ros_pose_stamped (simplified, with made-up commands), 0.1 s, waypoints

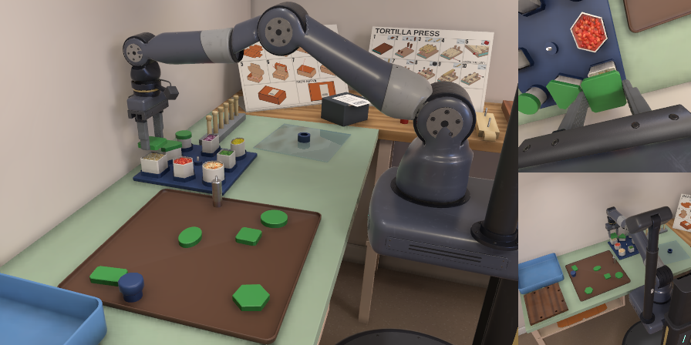R 724 37 101, 0 0 -100, -1 100 0, 55. Base. Camera 112 972 537, 30 -85 -44, -94 -33 0
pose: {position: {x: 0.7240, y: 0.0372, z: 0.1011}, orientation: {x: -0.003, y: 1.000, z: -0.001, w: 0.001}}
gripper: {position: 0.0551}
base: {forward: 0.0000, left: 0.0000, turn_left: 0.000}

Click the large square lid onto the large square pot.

pose: {position: {x: 0.7240, y: 0.0375, z: 0.0972}, orientation: {x: -0.003, y: 1.000, z: -0.001, w: 0.001}}
gripper: {position: 0.0422}
